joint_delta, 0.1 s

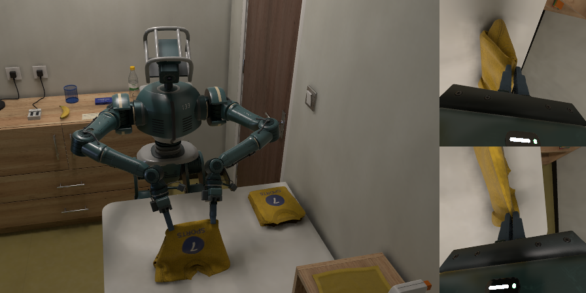R joints 97 30 -106 92 -106 54 -23, 583 -82 959, 46 21 -86, 88 -1 47, 4. L joints 93 32 -104 100 -129 58 -10, 581 80 959, 63 -15 -76, 77 -1 64, 7. Torso joints 400. Base. Camera 1855 -247 2077, -83 22 -51, 24 97 3

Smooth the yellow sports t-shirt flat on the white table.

R488514489543465496542497 L481511492537466511533499 B500500500
